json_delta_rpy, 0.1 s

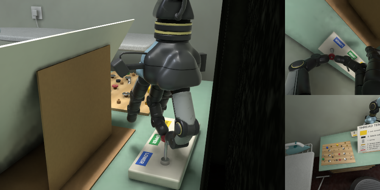R 787 -118 835, 0 -1 -100, -57 82 -1, 13, tips 0 -21 158, 30 106 170, 0 15 160, -30 106 170. Camera 843 -566 1077, -21 92 -34, 97 23 2

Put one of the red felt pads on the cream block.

{"arm": {"position": {"x": -0.1, "y": 0.0, "z": -1.7}, "grip": 0.00}}
